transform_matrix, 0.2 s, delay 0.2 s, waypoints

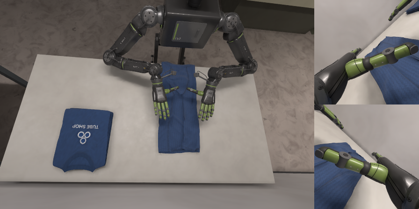R 462 -125 898, 34 8 -94, 91 20 35, 96, tips 123 3 32, 27 143 97, 5 154 102, -18 145 98, -39 124 84. L 464 115 894, 33 -6 -94, -92 21 -34, 96, tips 122 -3 32, 26 -144 97, 4 -153 102, -18 -145 97, -38 -123 85. Base. Camera 728 -237 1740, -31 9 -95, 0 100 10
right matrix: -0.218 0.913 0.344 0.462 0.976 0.202 0.083 -0.125 0.006 0.353 -0.935 0.898; gripper: 0.096; thumb: 0.123 0.003 0.032; index: 0.027 0.143 0.097; middle: 0.005 0.154 0.102; ring: -0.018 0.145 0.098; little: -0.039 0.124 0.084
left matrix: -0.220 -0.917 0.333 0.464 -0.975 0.212 -0.063 0.115 -0.013 -0.339 -0.941 0.894; gripper: 0.096; thumb: 0.122 -0.003 0.032; index: 0.026 -0.144 0.097; middle: 0.004 -0.153 0.102; ring: -0.018 -0.145 0.097; little: -0.038 -0.123 0.085
base: 0.000 0.000 0.000

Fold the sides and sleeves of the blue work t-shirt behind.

right matrix: -0.210 0.915 0.345 0.490 0.978 0.194 0.081 -0.129 0.007 0.355 -0.935 0.918; thumb: 0.122 0.002 0.032; middle: 0.005 0.153 0.102; little: -0.039 0.125 0.083
left matrix: -0.214 -0.918 0.334 0.492 -0.977 0.206 -0.061 0.119 -0.012 -0.340 -0.940 0.914; thumb: 0.123 -0.002 0.033; little: -0.039 -0.123 0.085
